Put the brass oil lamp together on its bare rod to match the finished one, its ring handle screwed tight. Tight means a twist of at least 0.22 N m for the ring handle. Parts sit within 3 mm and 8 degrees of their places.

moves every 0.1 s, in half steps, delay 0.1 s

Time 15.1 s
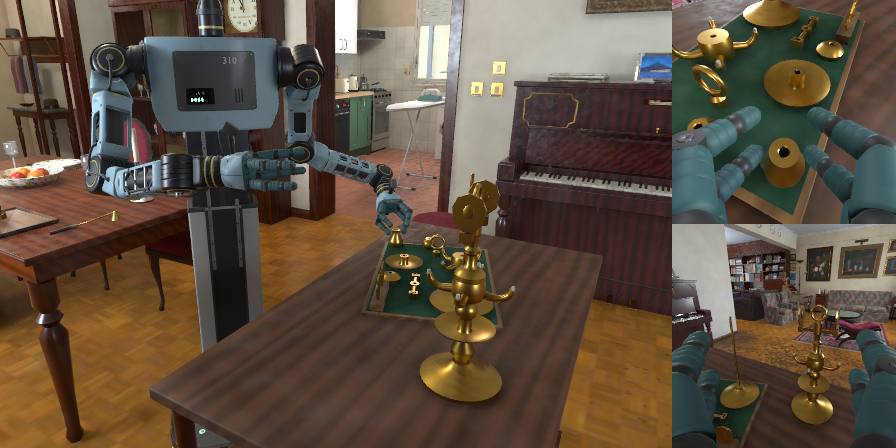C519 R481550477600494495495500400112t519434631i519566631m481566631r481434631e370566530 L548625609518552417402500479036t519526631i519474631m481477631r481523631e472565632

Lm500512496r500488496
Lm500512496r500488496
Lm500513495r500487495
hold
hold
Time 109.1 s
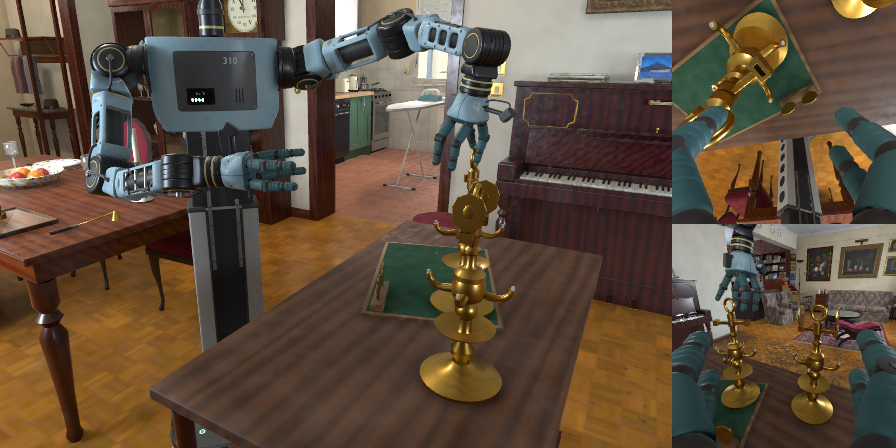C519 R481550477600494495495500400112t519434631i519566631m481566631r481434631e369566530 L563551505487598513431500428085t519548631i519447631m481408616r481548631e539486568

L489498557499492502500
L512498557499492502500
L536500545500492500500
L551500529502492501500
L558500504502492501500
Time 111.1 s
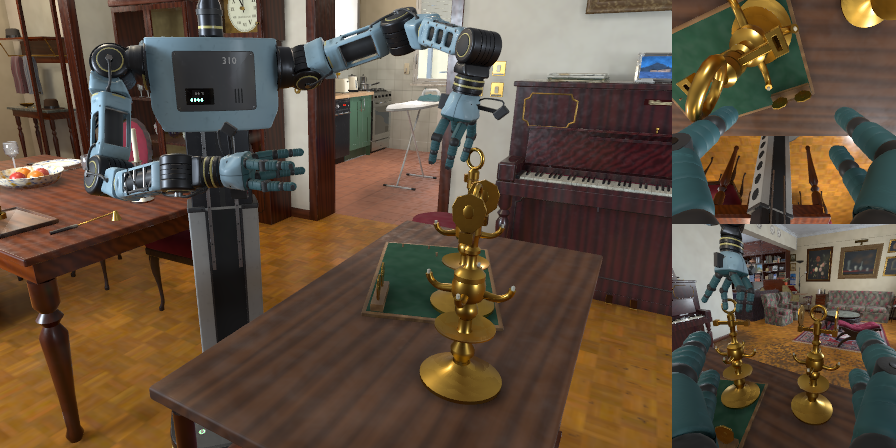C519 R481550477600494495495500400112t519434631i519566631m481566631r481434631e369566530 L561550511484598509447499415076t519548631i519456632m481408616r481548631e542485576

L559502495502492501500
L553500473500492500500
L535498454501492498500
L515498444500492497500
L489498441500494497500
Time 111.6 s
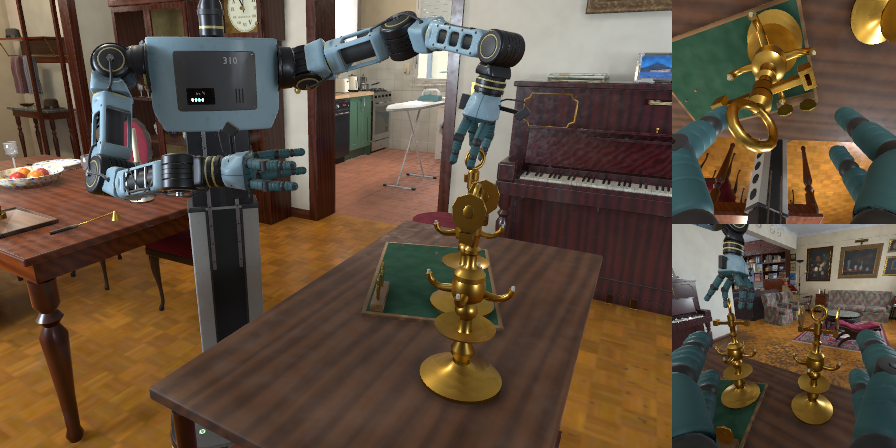C519 R481550477600494495495500400112t519434631i519566631m481566631r481434631e369566530 L572551510482598509452500412080t519548631i519452631m481408616r481548631e540488569

L469498448498494499500
L454498465498494499500
L444498485498492499500
L444498507498492499500
L448498528500492500500
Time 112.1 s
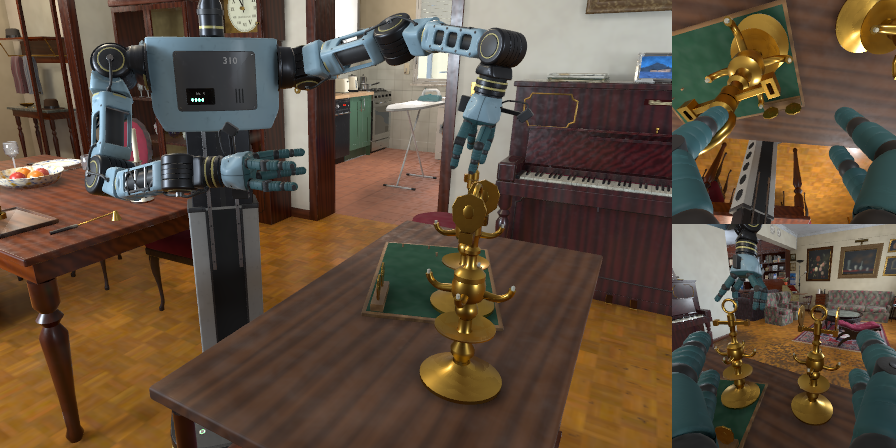C519 R481550477600494495495500400112t519434631i519566631m481566631r481434631e369566530 L568551501483598509456500410084t519548631i519448631m481408616r481548631e536489562

L463498545499492502500
L482498557499492502500
L508498559499492502500
L530498553500492500500
L549500535500490500500
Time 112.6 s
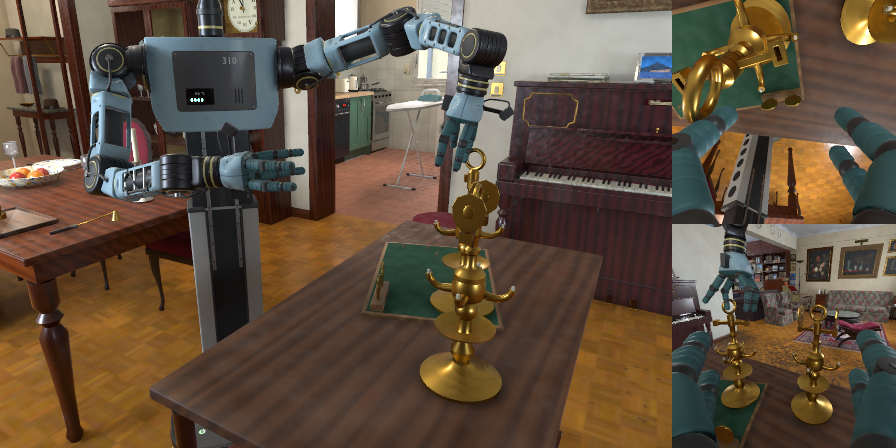C519 R481550477600494495495500400112t519434631i519566631m481566631r481434631e369566530 L562551508483598507461500408076t519548631i519456632m481408616r481548631e541485574

L557500514
L557500488502492501500
L548500467500492500500
L528502451500492500500e465530405
L505502444500492500500e451522397
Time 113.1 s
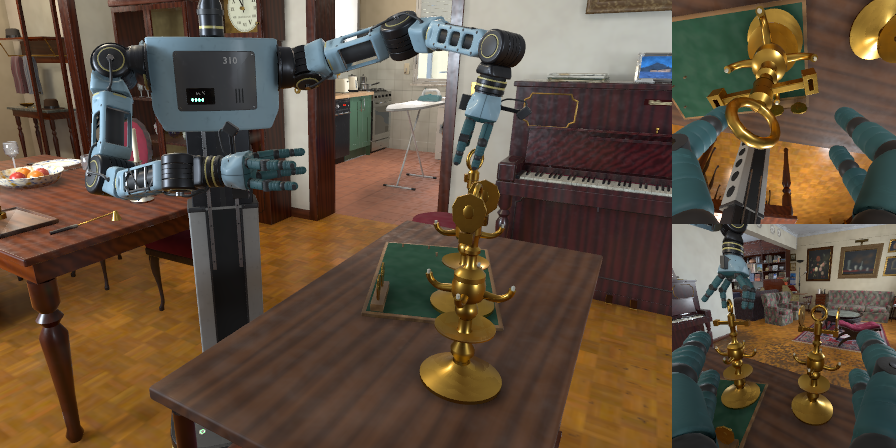C519 R481550477600494495495500400112t519434631i519566631m481566631r481434631e369566530 L573551510481598506466500406080t519548631i519452631m481408616r481548631e540488570

L483498444500494497500e453508416
L465494450498494496500e471496450
L450494469498494496500e491476496
L443496492498492499500e508466529
L445496516498492499500e519460555
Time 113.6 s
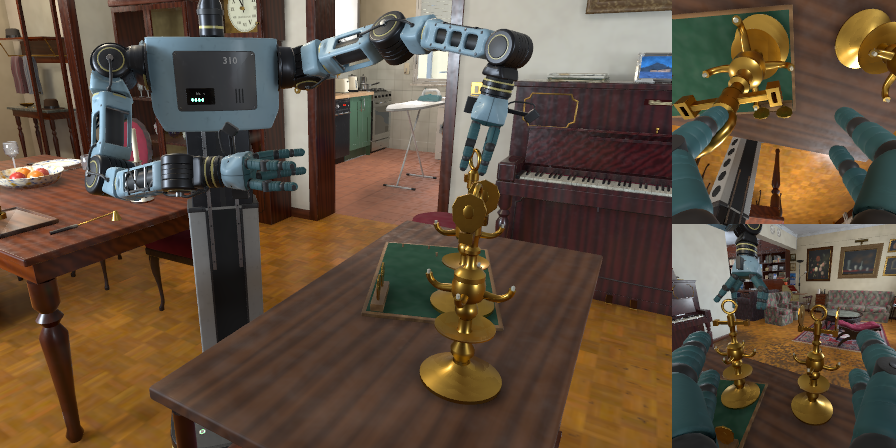C519 R481550477600494495495500400112t519434631i519566631m481566631r481434631e369566530 L571551500482598506471500404084t519548631i519448631m481408616r481548631e534489558

L453496535500492500500
L469496550500492500500
L491496558500492500500
L515498557499492502500
L533500553499492502500
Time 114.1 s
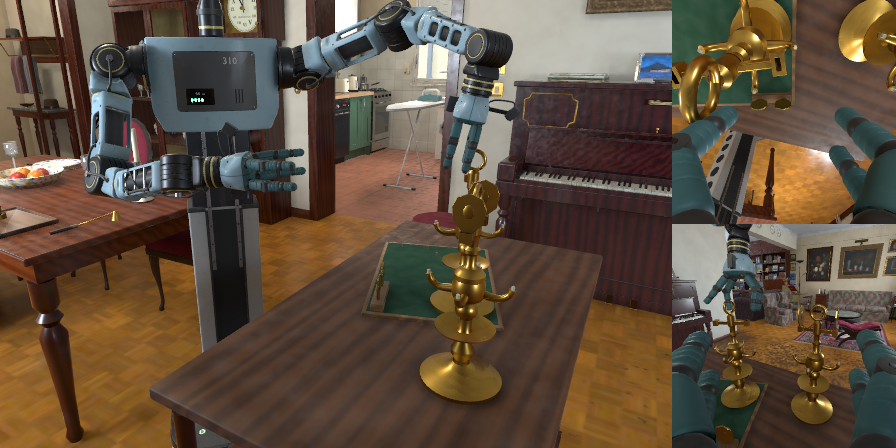C519 R481550477600494495495500400112t519434631i519566631m481566631r481434631e369567530 L564551505482598505476500403076t519548631i519456632m481408616r481548631e538482570

L531500549
L520500546501496498500
L520500540499498489500
L527500531496500479500
L535500517495500471500
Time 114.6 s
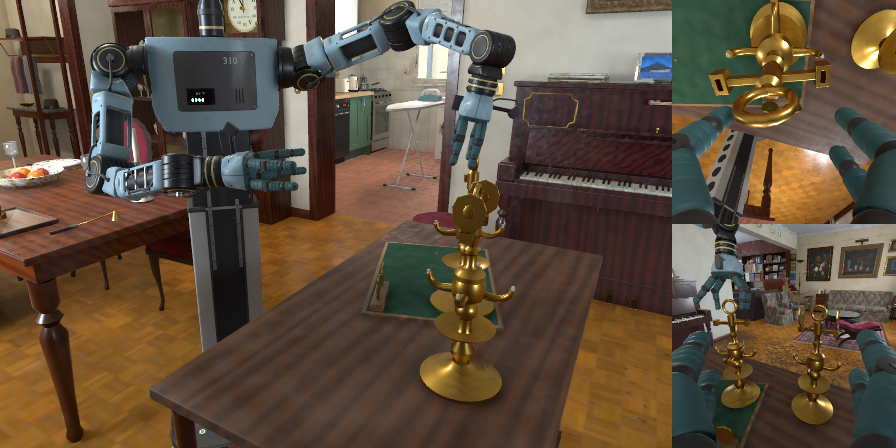C519 R482550477600494495495500400112t519434631i519566631m481566631r481434631e369566530 L569551514483598503480500402079t519548631i519453631m481408616r481548631e541482578

L538500506494500468500
L530500500
hold
hold
hold
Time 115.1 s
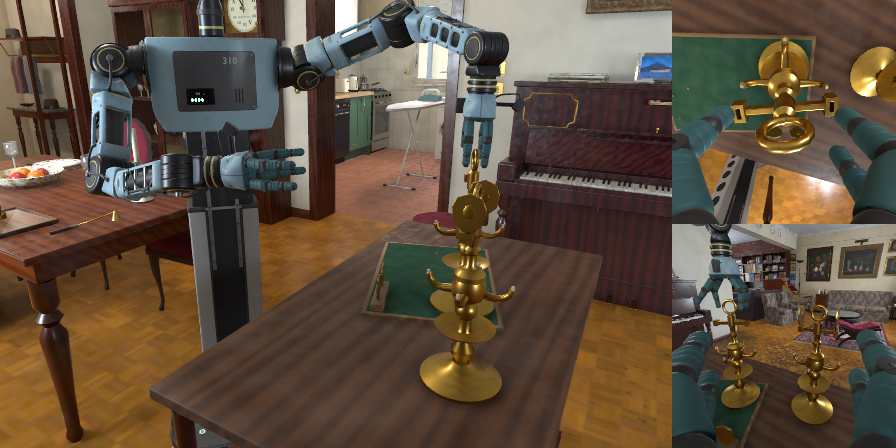C519 R481550477600494495495500400112t519434631i519566631m481566631r481434631e369566530 L576552516499600500480500402079t519548631i519453631m481408616r481548631e541480582

L498498503500500497500
L496498502
hold
hold
Lt500492500i500507500m500501501r500492500
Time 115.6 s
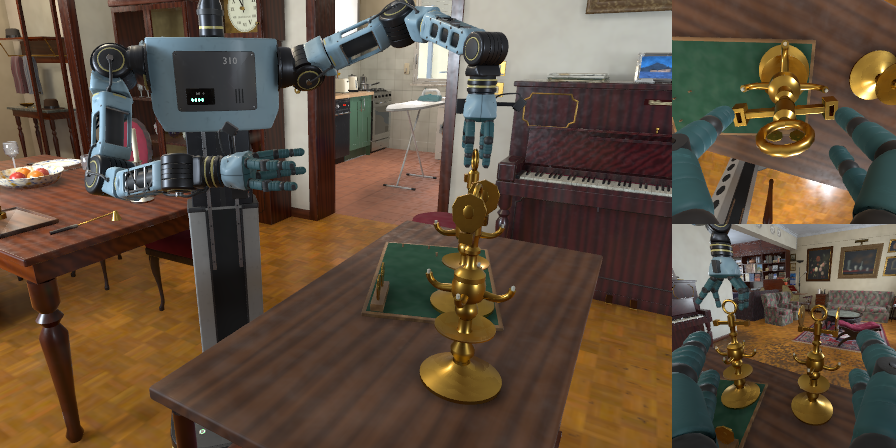C519 R481550477600494495495500400112t519434631i519566631m481566631r481434631e369566530 L576552516500600500480500402079t519548631i519453631m481408616r481548631e541480582

Lt500478500i500514500m500507506r500486500
Li500514500m500512509r500486500
Lt500482500i500512500m500509507r500488500
Lt500484500i500510501m500513509r500490501
Li500510501m500513508r500490501
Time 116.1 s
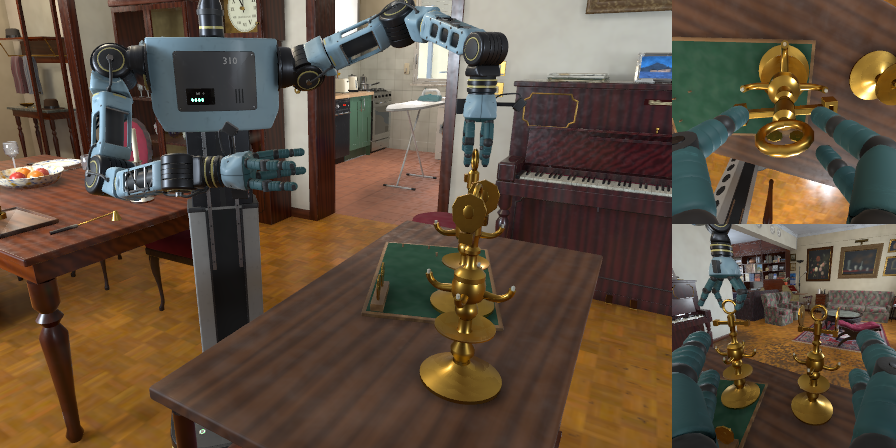C519 R481550477600494495495500400112t519434631i519566631m481566631r481434631e369566530 L576552516500600500480500402045t519527631i519466632m481417623r481535631e541480582

Li500510500m500514507r500491500
Li500510499m500514507r500490499
Li500511499m500514506r500490499
Lm500515505r500491499
Lm500515505
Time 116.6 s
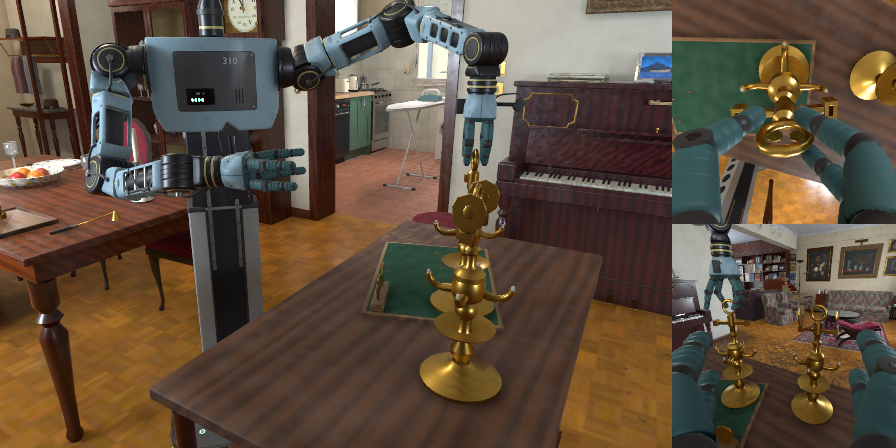C519 R481550477600494495495500400112t519434631i519566631m481566631r481434631e369566530 L576552516500600500480500402020t519515632i519479632m481435633r481522632e541480582

Lm500515504
Lm500515503
Lm500513502
L498498503500502500500m500510501
L498498503500514500500m500508500
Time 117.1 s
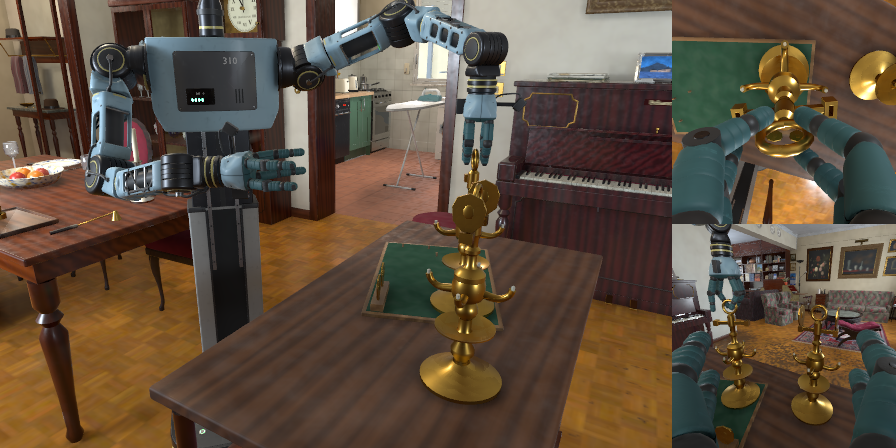C519 R481550477600494495495500400112t519434631i519566631m481566631r481434631e369566530 L576552516500600500480500402014t519515632i519485631m481456638r481516631e541480582

L498498503500530500500m500506500
L496498502500558500500m500505500
L496498502500584500500m500505499
L496498502500602500500
L496498502500610500500t500500499m500504499
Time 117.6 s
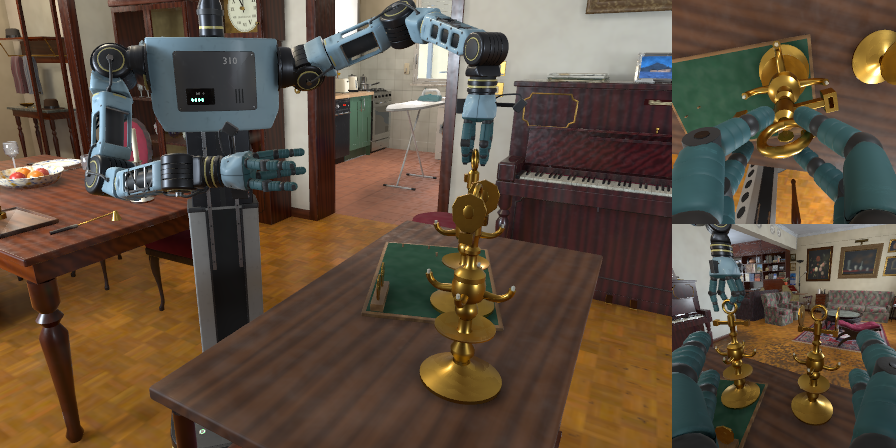C519 R481550477600494495495500400112t519434631i519566631m481566631r481434631e369566530 L576552516500600500456500410014t519515632i519485631m481465639r481516631e541481583

L496498502500614500500t500501499m500505499
L496498502500616500500m500505499
L495498504500616500500t499502500m500505499
L496496502498610499500t499502500m500505499
L496496502498580499500t499502501m500505499
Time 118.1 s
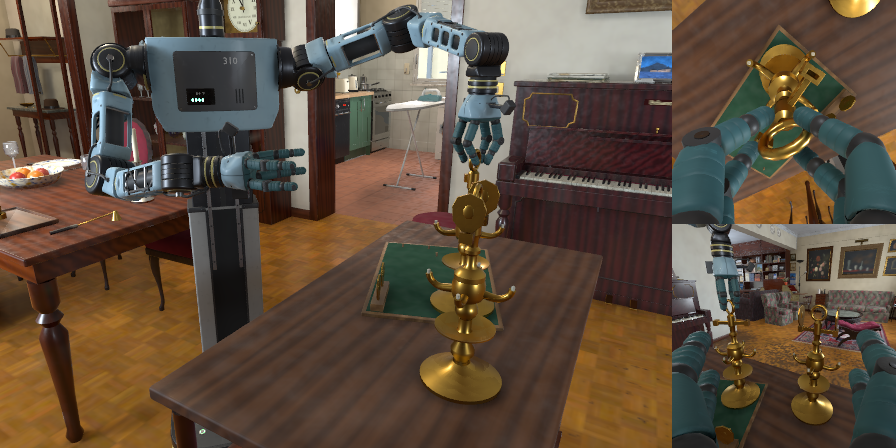C519 R481550477600494495495500400112t519434631i519566631m481566631r481434631e369567530 L577552515500600500406500465014t519515630i519485631m481471637r481516631e543483583

L498496503500548500500m500504498
L496498505t500502502m500504498
Lt500501502
Lt501500502m500505498
Lt501499501m500506498
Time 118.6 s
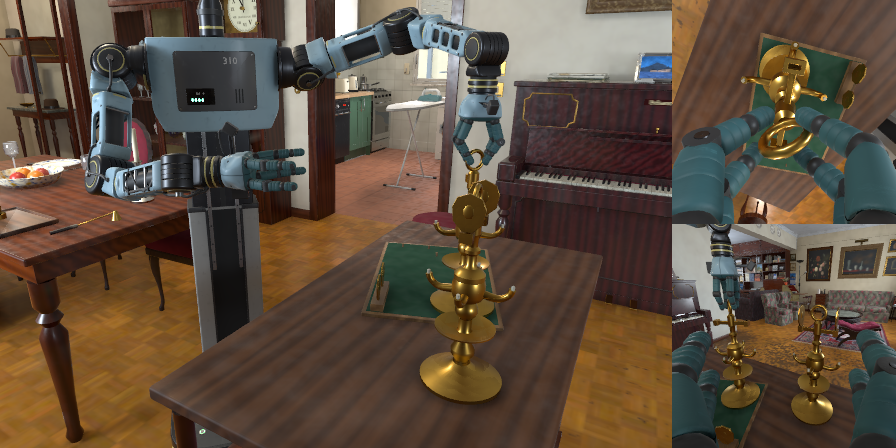C519 R481550477600494495495500400112t519434631i519566631m481566631r481434631e369566530 L577552515500600500400500500015t518516632i519485631m481476635r481516631e543484584

L496498502500502500500t501498499m500507498
L496498502498512499500t500498497m500508497
L496498502498530499500t499498496m500508497
L496498502498562499500
L496496502500592500500
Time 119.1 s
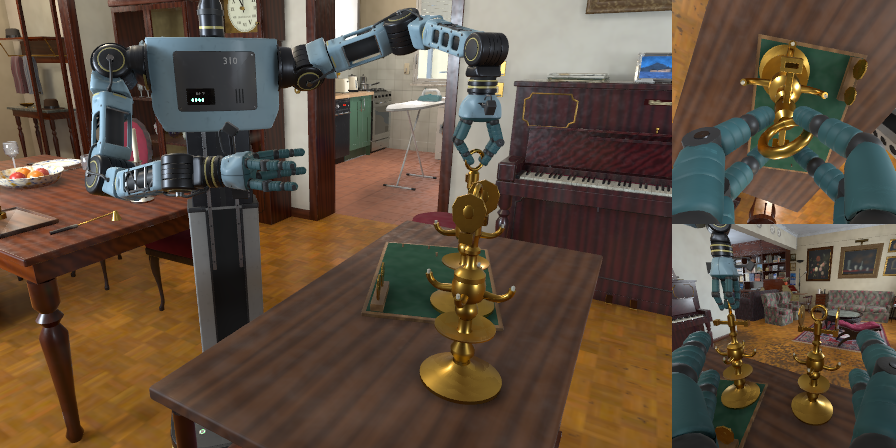C519 R481550477600494495495500400112t519434631i519566631m481566631r481434631e369567530 L577552516500600500400500508013t519514630i519485631m481483632r481516631e543485584

L496498502500614500500
L496498502500624500500
L496498502500628500500
L496496502500630500500
L496496502500632500500t500503503m500498500
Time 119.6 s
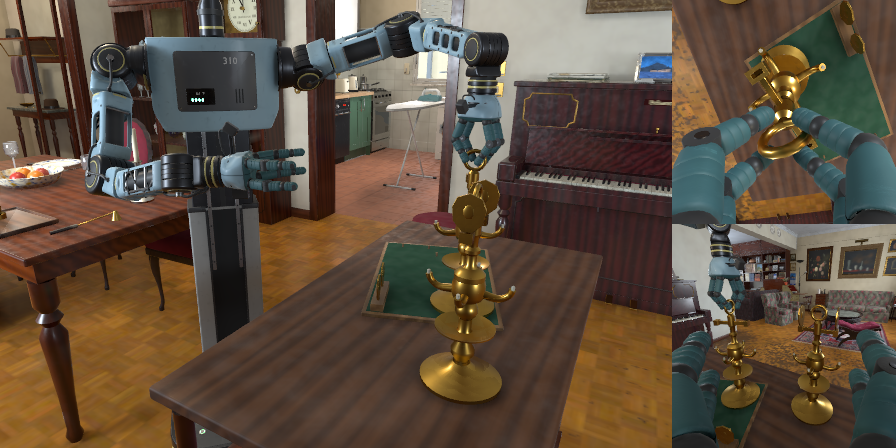C519 R481550477600494495495500400112t519434631i519566631m481566631r481434631e369566530 L577552515500600500433500575012t519513629i519485631m481486631r481516631e544486585

L496496502500632500500t500504505m500497500
L498498503500632500500t499502504m500495500
L496498505500632497500t499504504m500494500
L498500503500632497500t498506503m500493501
L496500502500624500500t498508501m500493501
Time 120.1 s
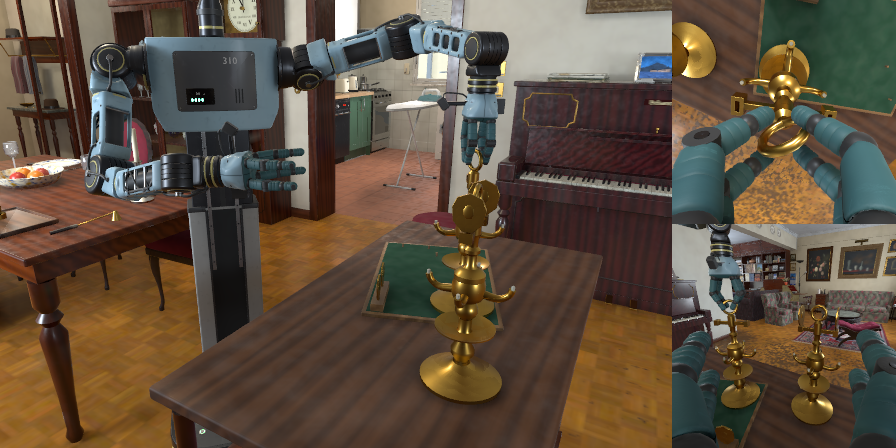C519 R481550477600494495495500400112t519434631i519566631m481566631r481434631e369566530 L576552516500600500515500599012t519513633i519485631m481485630r481516631e544488585

L496500502500592500500
L498500503500556500500
L498500503
Lt499502498m500499502
Lm500500502
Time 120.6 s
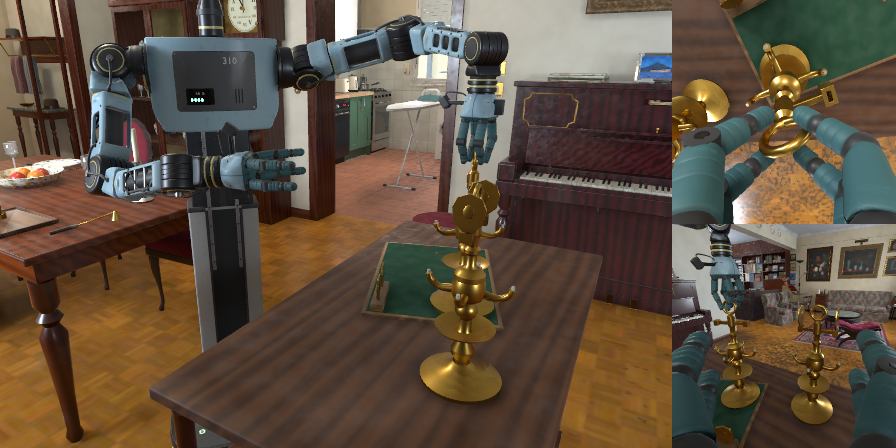C519 R481550477600494495495500400112t519434631i519566631m481566631r481434631e369566530 L576552515500600500559500581013t519514632i519485631m481486629r481516631e545489585

Lt499503497m500501502
L498500503500504500500t498504499m500500502
L499500504500516500500t498505501m500498502
L498500506501526498500t497504503m500495503
L498500506503526500500
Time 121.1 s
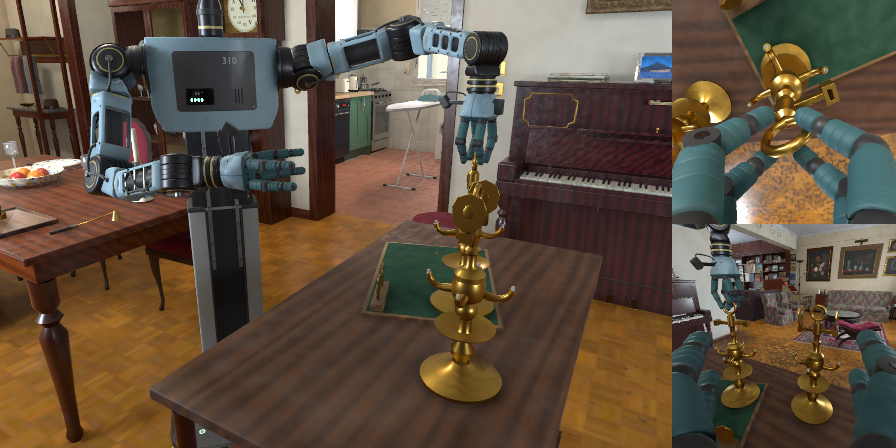C519 R481550477600494495495500400112t519434631i519566631m481566631r481434631e369566530 L576552515500600499562501579015t519516629i519485631m481488631r481516631e545489586

hold
hold
Lt500500501m500497499
Lm500495499
L499502504500504500500t500501501m500494499
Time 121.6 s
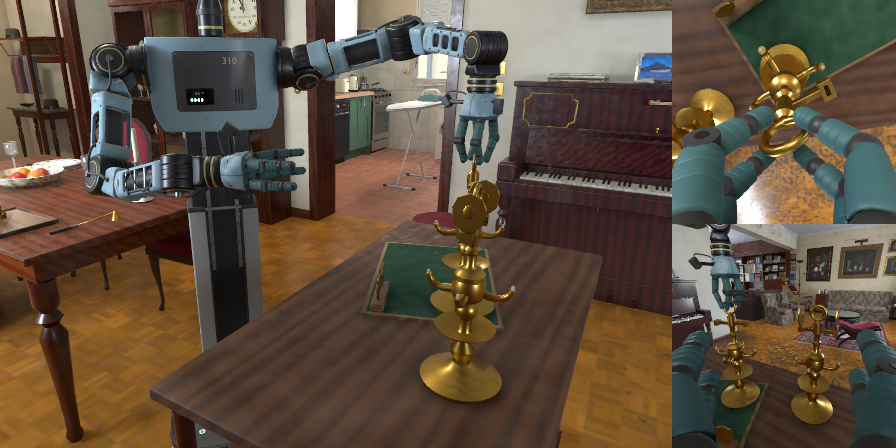C519 R481550477600494495495500400112t519434631i519566631m481566631r481434631e369566530 L576551515500600500568500573013t519514631i519485631m481486631r481516631e545489586

L498502503t500503502m500494499
Lt499506502m500494500
L496500502500496500500m500496501
L496500502500468500500t499502500m500499501
L496496502500438500500t500501500i500499500r500501500
L496476502498440499500t500502500i500497500m500498501r500502500
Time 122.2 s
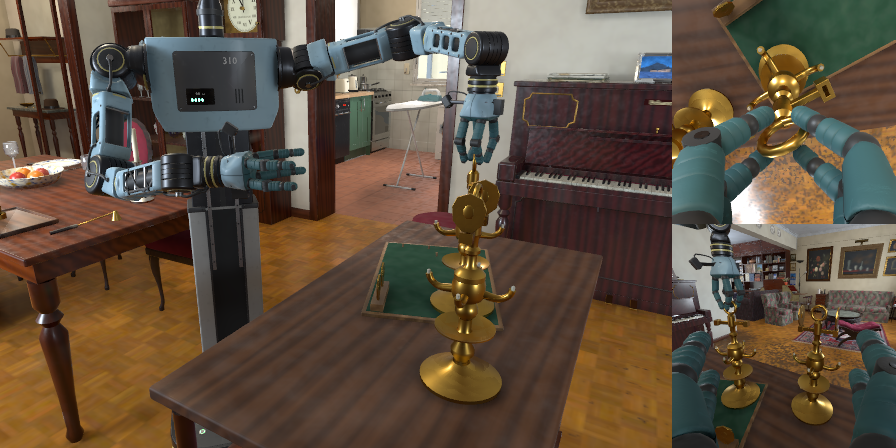C519 R481550477600494495495500400112t519434631i519566631m481566631r481434631e369566530 L577552516500600500566500575013t519513631i519485631m481484630r481516631e545489585

L495454504500458500500m500498500
L484440511500470503500t500503500m500500501
L471440521502470504500
L459458534502464507500t500502500m500500501
L452476543502456507500
